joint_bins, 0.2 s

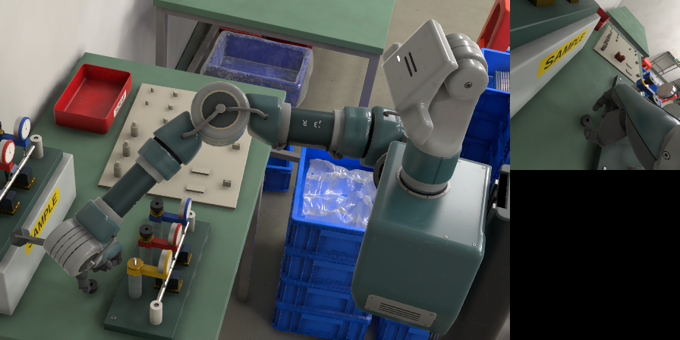R joints 95 -11 -130 58 -82 90 -31, 581 43 42, 0 1 -100, 11 -99 -1, 22, tips 15 21 124, 15 72 125, 7 44 74, -10 40 66, -22 39 60. Torso joints 715. Base. Camera 115 884 1183, 16 -73 -67, -95 -29 10

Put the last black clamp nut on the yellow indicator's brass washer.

128 128 128 129 128 128 128 59 128 128 128 128 128 128 128 128 128 128 128 128 128 128 128 128 128 128 128
